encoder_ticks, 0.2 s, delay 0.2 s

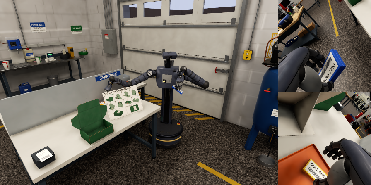R joints 22 58 25 76 56 -80 -25, 507 -662 922, 12 -8 -99, 99 -5 12, 66, tips 15 6 124, 21 87 126, 4 87 125, -13 87 121, -27 88 110. L joints 81 44 -46 124 68 -102 51, 479 152 1074, 9 -2 -100, -96 26 -9, 46, tips 15 -18 124, 20 -81 125, 3 -77 125, -13 -69 121, -27 -75 109. Torso joints 604. Base. Camera 2229 183 1739, -89 -24 -38, -25 97 -2
2301,2703,2328,2908,2684,1138,1760,66,15,6,124,21,87,126,4,87,125,-13,87,121,-27,88,110,2965,2552,1530,3462,2821,883,2632,46,15,-18,124,20,-81,125,3,-77,125,-13,-69,121,-27,-75,109,604,0,0,2048

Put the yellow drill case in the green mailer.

2464,2698,2155,2690,2565,1214,1793,66,15,6,124,21,87,126,4,88,125,-13,88,121,-27,90,109,2966,2553,1531,3464,2824,882,2633,31,19,-60,109,20,-52,118,4,-65,122,-13,-69,121,-27,-74,109,604,0,0,2048
